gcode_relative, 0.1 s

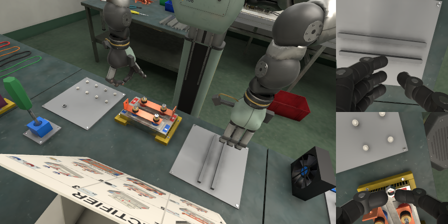R 483 -139 107, 0 0 -100, -97 22 0, 7, tips 0 -14 128, 23 91 139, 0 11 131, -23 91 139. L 525 281 119, 0 -1 -100, -100 -5 0, 13, tips 0 16 145, 23 -15 146, 0 -15 147, -23 -15 147. Base. Camera 903 200 517, -66 -23 -72, -44 89 12

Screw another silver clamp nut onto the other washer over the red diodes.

T1 G91 G1 X-0.2 Y22.1 Z-1.2 A0.0 B-0.1 C6.9 S0.0
T1 M100 (index) 0.0 0.4 -1.2
T1 M100 (middle) 0.0 -0.9 -0.3
T2 G91 G1 X0.0 Y0.3 Z-0.1 A0.0 B0.0 C0.0 S14.4
